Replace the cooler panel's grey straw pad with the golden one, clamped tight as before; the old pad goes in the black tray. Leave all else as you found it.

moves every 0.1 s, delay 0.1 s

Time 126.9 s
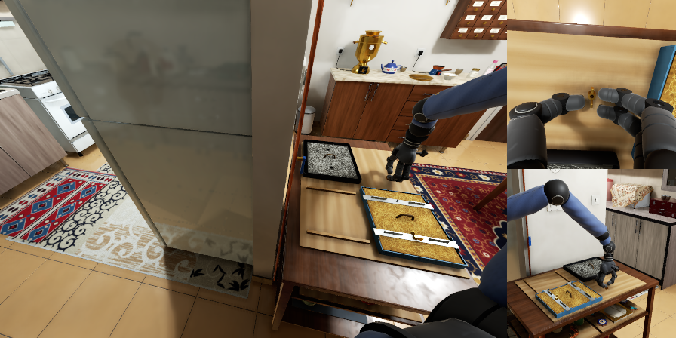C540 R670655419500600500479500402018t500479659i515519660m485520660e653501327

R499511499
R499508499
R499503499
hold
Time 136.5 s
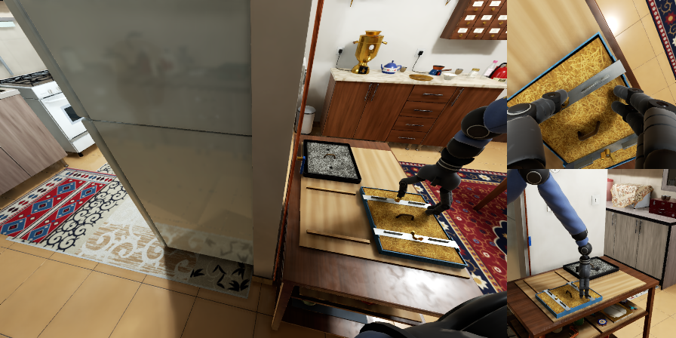C540 R665645370500600501566500425079t500446677i515548678m485548678e659476294

R494498481t500506500
R487499484t500506500
R482498489
R480498496
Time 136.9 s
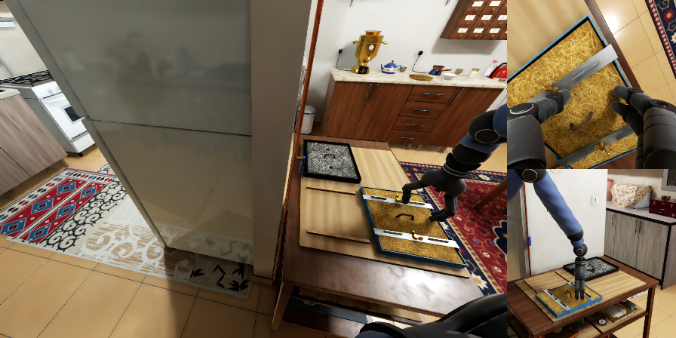C540 R662645363500600501565500424072t500453677i515548678m485548678e659474289

R481498504
R485499511t500498500
R490499516t500496500
R497499518t500495500
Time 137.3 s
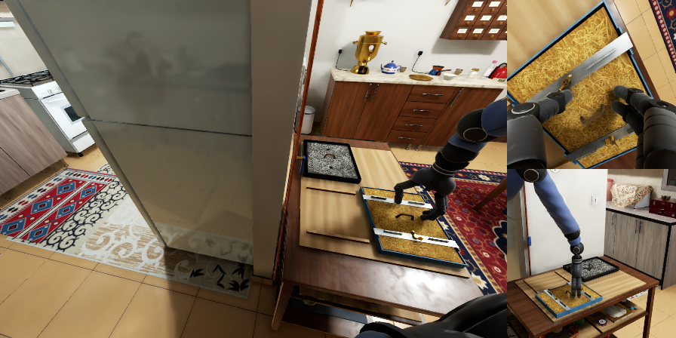C540 R656645366500600500566500425069t500456677i515548678m485548678e658474292

R503499517t500494500
R511498514t500494500
R514498510
R511498505
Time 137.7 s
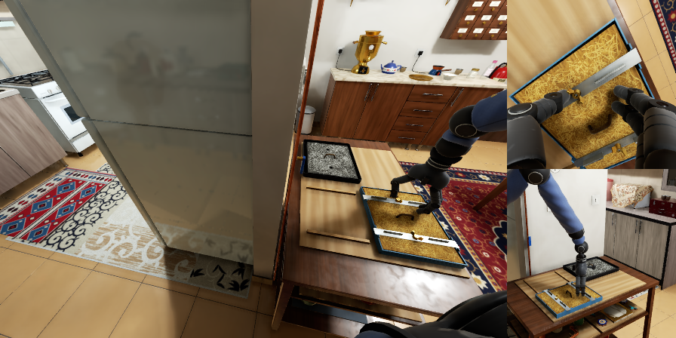C540 R658645373500600500566500425076t500449677i515548678m485548678e658476296

hold
Rt500502500
Rt500503500
R501498498
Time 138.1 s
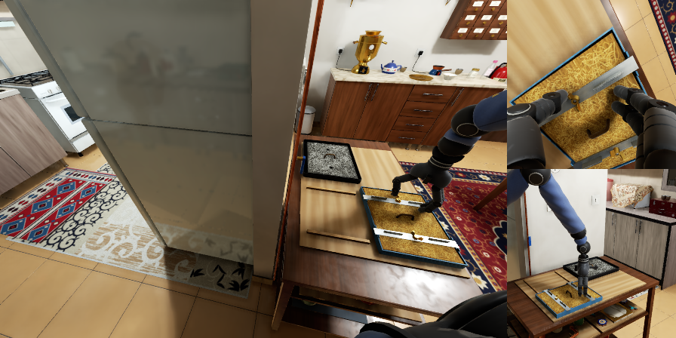C540 R660645374500600500566500425078t500447677i515548678m485548678e659477296

R507498496t500504500
R514498493t500505499
R514499488
R510499483t500506499e503500495
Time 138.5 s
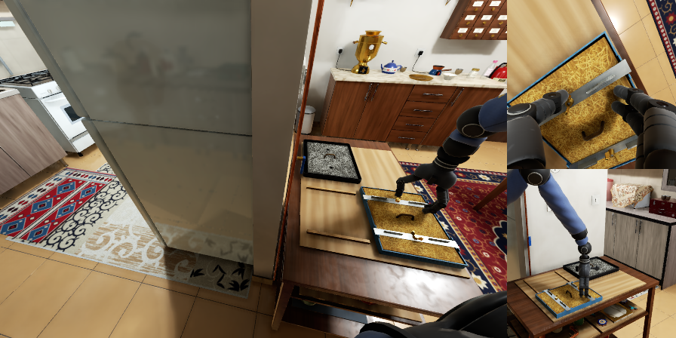C540 R664645372500600501566500425077t500449676i515548678m485548678e659477295

R502498481t500505500
R496498481
R489499483
R484498488
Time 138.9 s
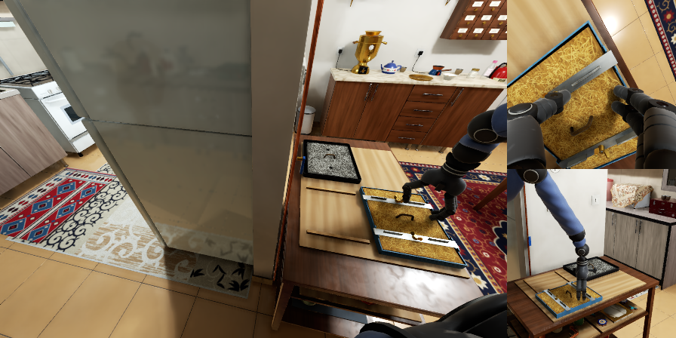C540 R665646365500600501566500424072t500453676i515548678m485548678e660475290

R481498495
R481498502t500499501
R483499509t500497501
R488499514t500496501
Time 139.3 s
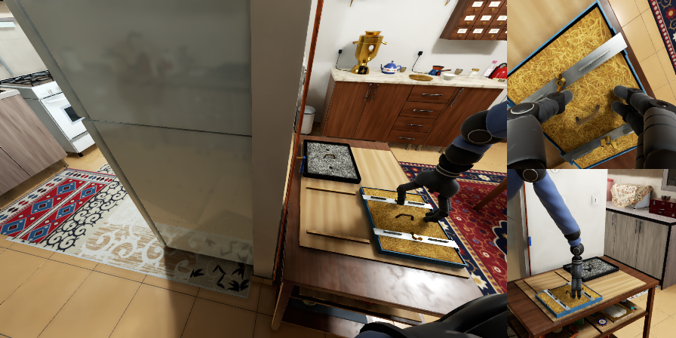C540 R657645364500600501566500425069t500456676i515548678m485548678e659474290

R495499517t500495500
R502499518t500494500
R509498516t500494500
R514498511
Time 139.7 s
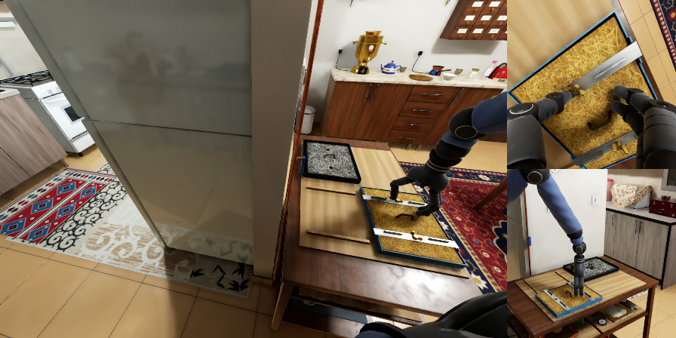C540 R656646372500600500566500425073t500452677i515548678m485548678e658476295

R518498504
R518498496
R515498490
R511499484t500503500
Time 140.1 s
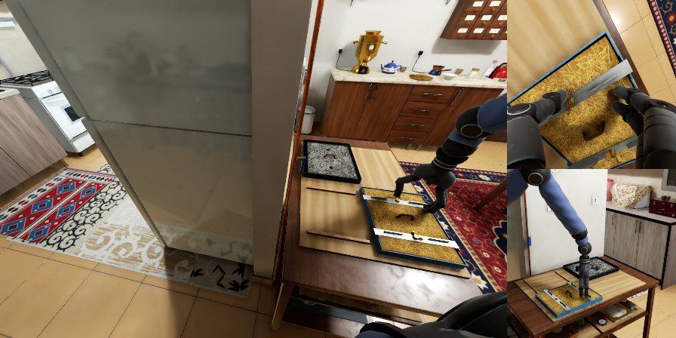C540 R664645373500600500566500425078t500447677i515548678m485548678e659477295

R505499481t500504500e502499494
R498498480t500505500
R490498482t500506500
R484498486t500505500
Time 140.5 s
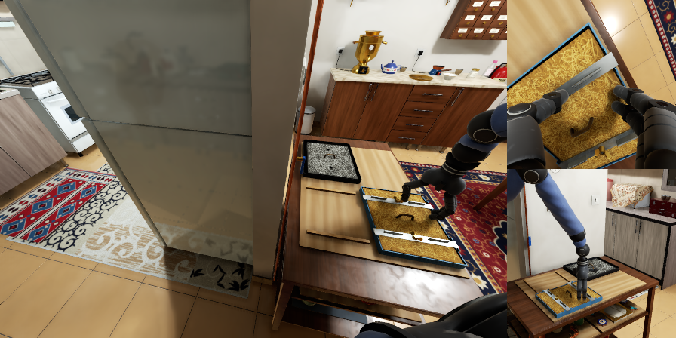C540 R665646365500600501566500424076t500449677i515548678m485548678e660475291

R481499493t500503500
R480499500
R483499507t500499500
R487498513t500497500
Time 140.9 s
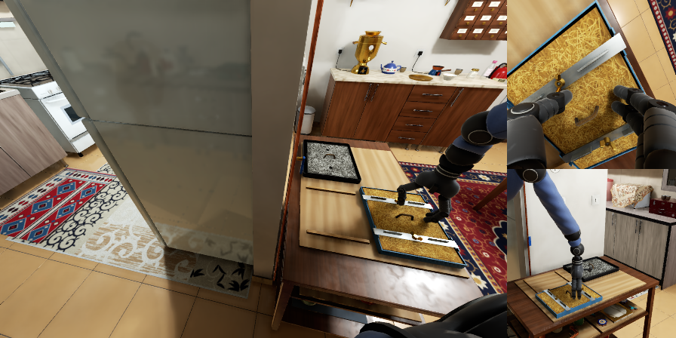C540 R657646364500600501566500425070t500455677i515548678m485548678e659474290

R493498517t500496500
R499499518t500495500
R507499516t500494500
R513498513
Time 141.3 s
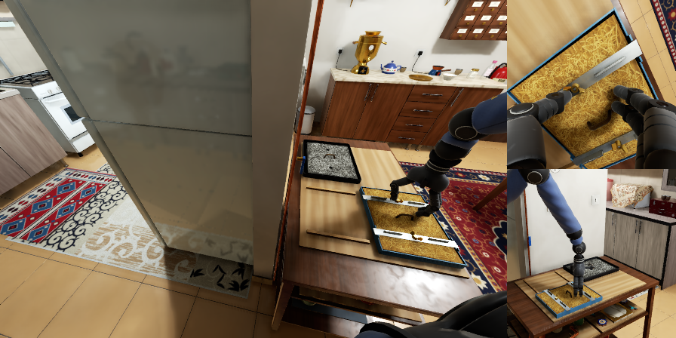C540 R656646371500600500566500425072t500453676i515548678m485548678e659476295

R517498506t500497500
R517498501
R511497504
R502495509t500502500
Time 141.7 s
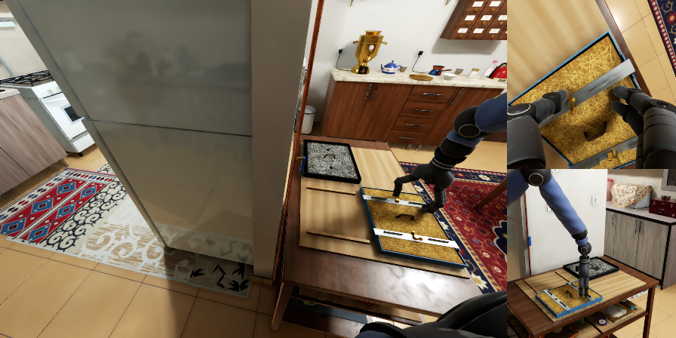C540 R663646374500600500566500425078t500447676i515548678m485548678e659478296

R494495508t500503500
R490495503t500504500i500496496m500494494e496501508
R488496499500498500500t500510491i500488484m500487482
R486496500500495500500t500512485i500487483m500488483
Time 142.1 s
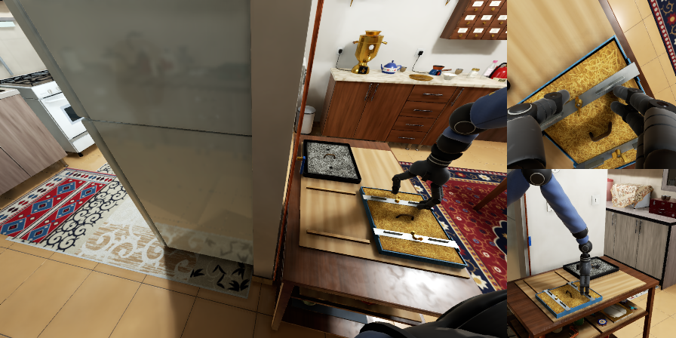C540 R660644377500600500566500425070t500451676i515545676m485544675e658477298

R485496500500493500500t500512484i500489487m500490489
R485497500500492500500t500509490i500490495m500490497
R487498500500493500500t500506495i500490498m500489499
R490499500500494500500t500504499i500488500m500489500
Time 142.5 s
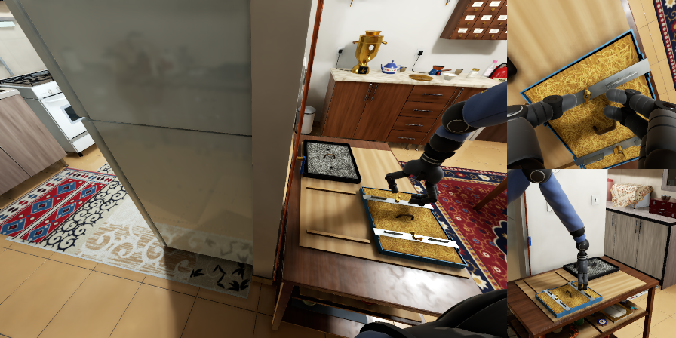C540 R654644377500600500574500432040t500467659i515529660m485529660e655475300

Rt500505500i500495500m500495500
R498498498t500506500i500495500m500496500
R499498498t500507500
hold
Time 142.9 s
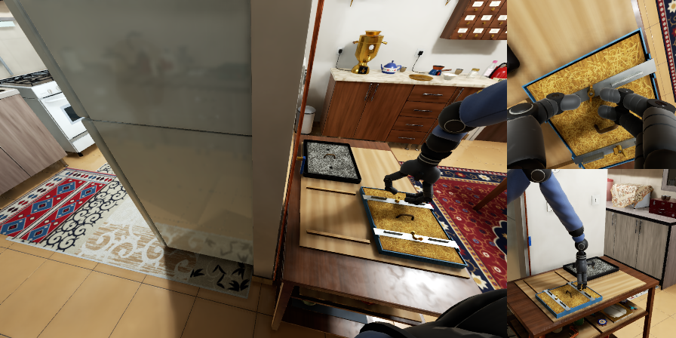C540 R652644377500600500576500435026t500473659i515521660m485521660e654475301

Rt500504500
R499499499t500500499
R499503499t500501498i500498499m500497499
R500507499500499500500t500502500i500500501m500499500
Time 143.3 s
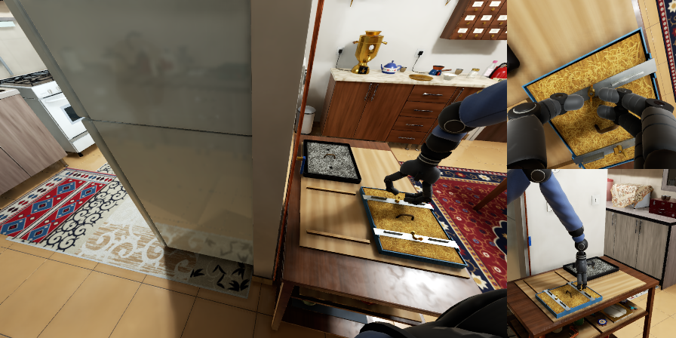C540 R652644378500600500576500435021t500476658i515520660m485520660e654475301

R500509499t500502500i500499500m500499500
R499509499t500504499i500497499m500498499
R499509499t500501501i500501500m500501501
R500507499i500501500m500501500
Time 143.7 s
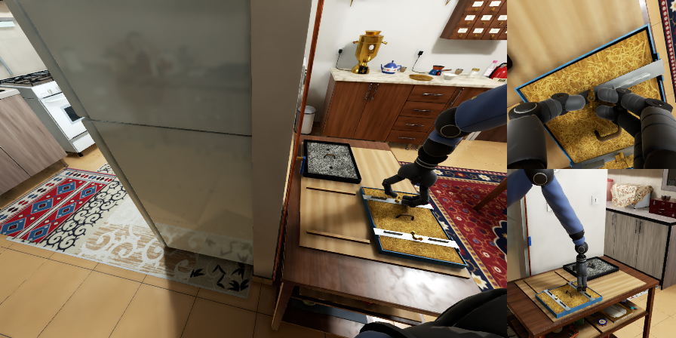C540 R652649377500600500577500436016t500479657i515518659m485518659e655478303

hold
R499500499t500504500i500497501m500496500
Rt500505500
Rt500505500m500495500
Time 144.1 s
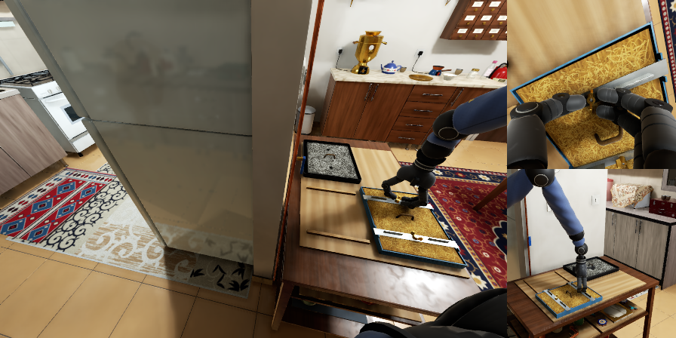C540 R652650378501600500577499436014t500481659i515517659m485517660e656479304

Rt500504500i500496501m500495500
Rt500499500i500496501m500495500
Ri500496500m500495500
Ri500495500m500495500
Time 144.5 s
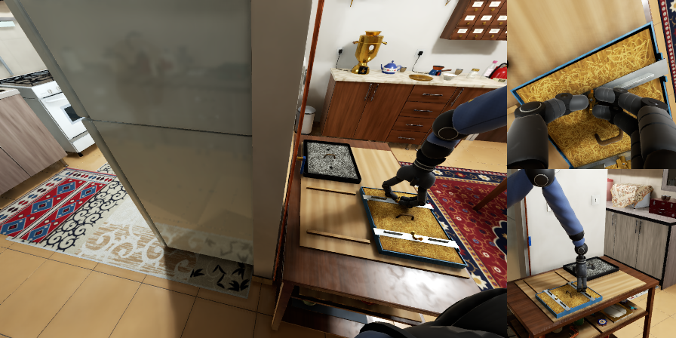C540 R652650378501600500577499436007t500483659i515514660m485512660e656479304

Ri500495500m500499500
R499500500i500495500m500501500
Rt500501500i500500499m500499500
Rt500505498i500497498m500496498
hold
Rt500505498m500496498
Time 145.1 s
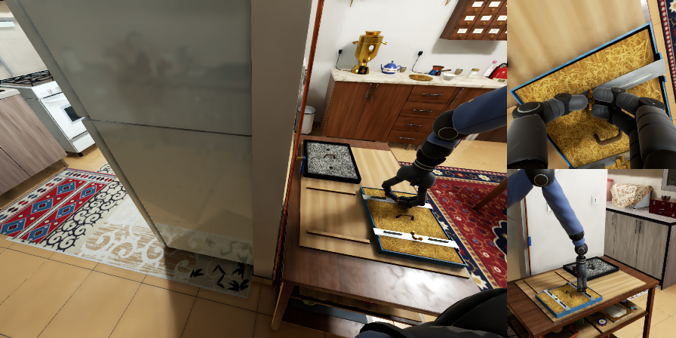C540 R653650378501600500577499436005t500483659i515511660m485510660e656479304

hold
R499500499501503501500m500495498
R499500499501517501500
R499500499500532501500i500496499
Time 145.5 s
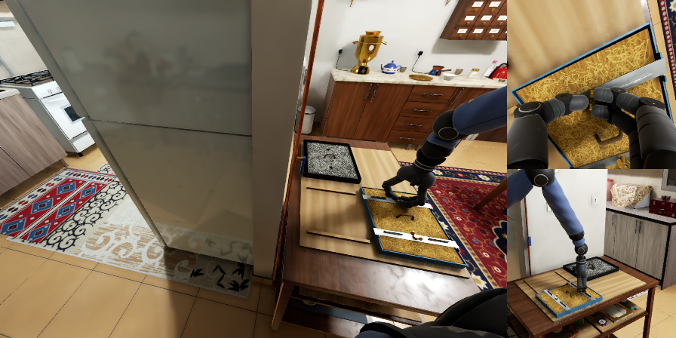C540 R653650378501600500576500434004t500484659i515511659m485510660e657480304

R499499500500540501500t500505497m500494497
R499499500500544500500e516519493
R499499500499545500500
R499499500499544500500t500506497i500496498m500493497
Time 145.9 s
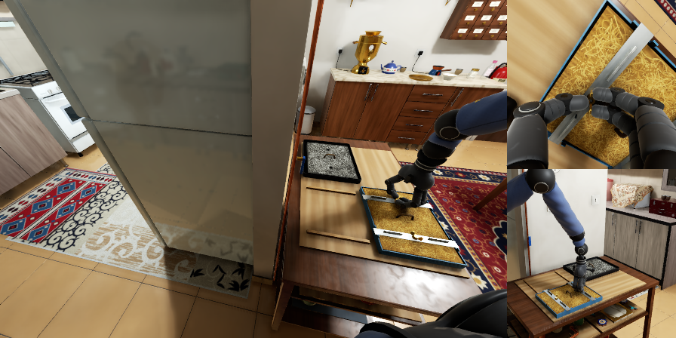C540 R652651378500600501529501404003t500484658i515510660m485510660e663485299

R499499500500545499500
R500499500500545499500t500507496i500495498m500492496
R500499500499545500500
R499499500499545500500e513521495
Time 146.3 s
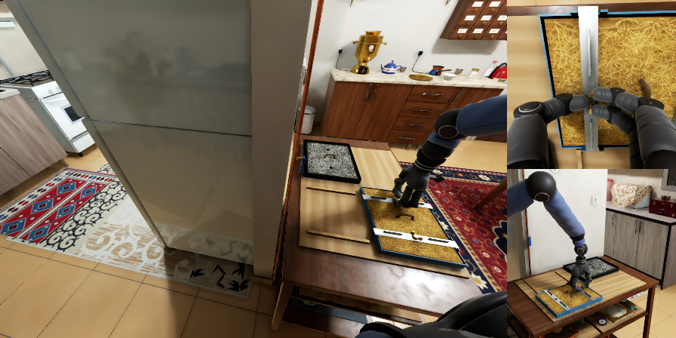C540 R652651378500600501463501407003t500484658i515510659m485510660e670493294

R499499500500543500500t500508495i500494497m500491495
R499499500500538500500
R500499500500524500500t500509495i500493497m500490495
Rt500507496i500495498m500492496
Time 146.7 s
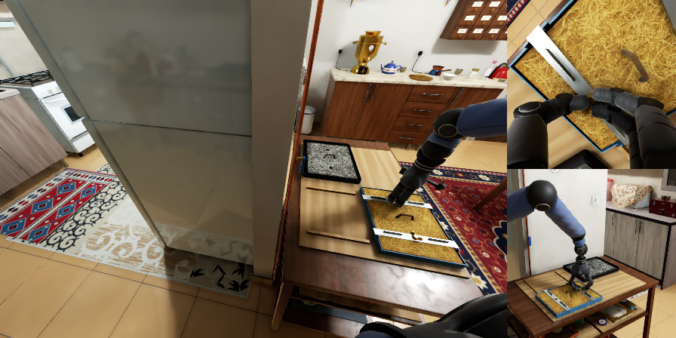C540 R652651378500600501415501447003t500484658i515509659m485510660e675501290

Rt500502499i500498499m500497499
Rt500499500i500501500m500501500
Rt500497500i500503500m500502500
Rt500496500i500504500m500503500
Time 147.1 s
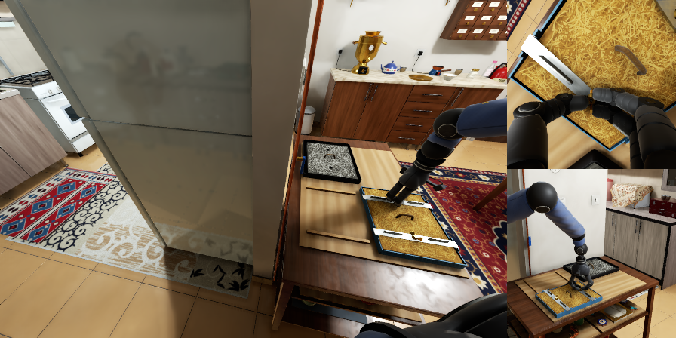C540 R652651378500600501412501453004t500484658i515510660m485512661e676502290

Rt500495500i500504500m500503500
Ri500508500m500508499
Rm500508499
Rm500505499
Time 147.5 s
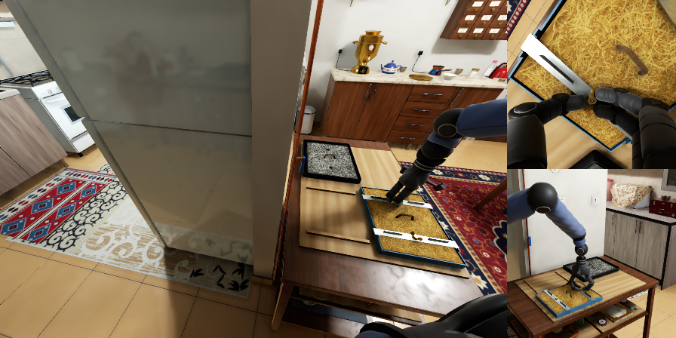C540 R652651378500600501412500453015t500479658i515516660m485517660e675502290

Rm500501500
hold
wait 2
R499491499
R499483499t500496500i500504500m500504500
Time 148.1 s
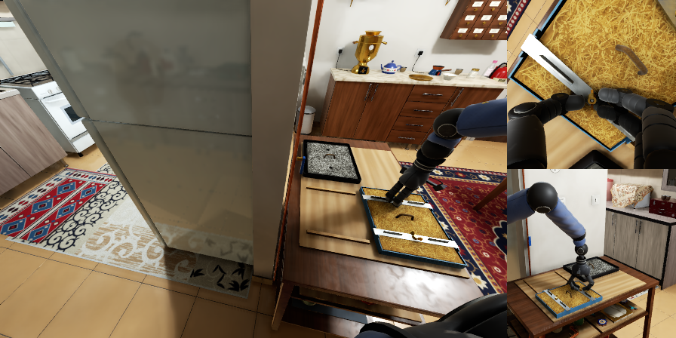C540 R652651378500600500412500453019t500478658i515520660m485520660e675502290

R499474499t500488501i500513500m500513500
R499468499t500483506i500518508m500519508
R499460499t500485509m500517509e491477492
R500455499t500491507i500510507
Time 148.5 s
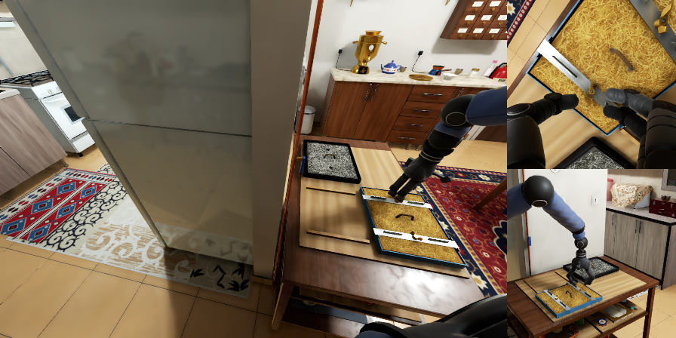C540 R652639378500600501412501453046t500465662i515534664m485534664e674495286

R500454499499500500500i500505503
R500458498t500499501
R499468499t500498501
R499479499t500500499
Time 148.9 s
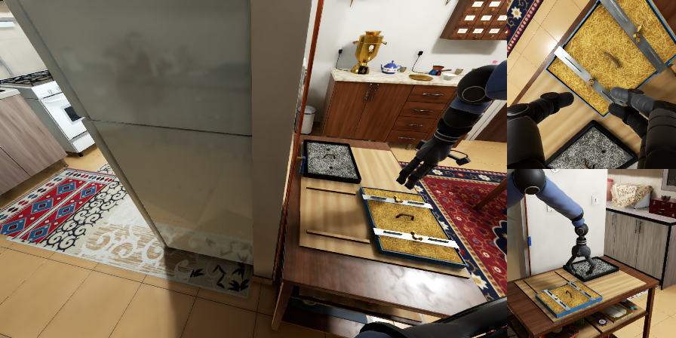C540 R652620378500600500412500453059t500459667i515540669m485540669e669484281

R500489499t500500499
Rt500499500
Rt500499500
hold
